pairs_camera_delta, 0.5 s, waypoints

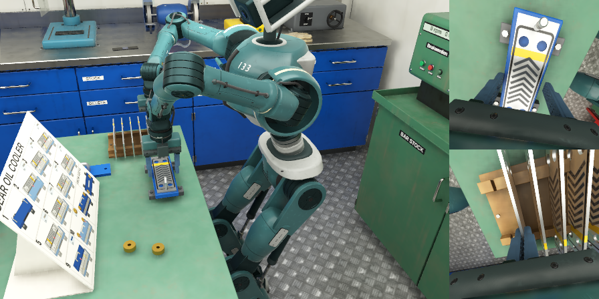R -251 -86 1486, -1 85 52, -97 12 -22, 3. L -189 65 1256, -2 85 53, 97 -11 21, 72. Base. Camera 750, 2 -85 -52

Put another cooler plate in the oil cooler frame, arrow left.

R: position x=+3 y=-62 z=-54 rotation rx=+1.3 ry=+12.3 rz=-2.8 grip=-3 | L: position x=-8 y=-63 z=-25 rotation rx=+0.1 ry=-9.6 rz=-5.6 grip=+1 | base forward=+0 left=+0 turn_left=+0.0
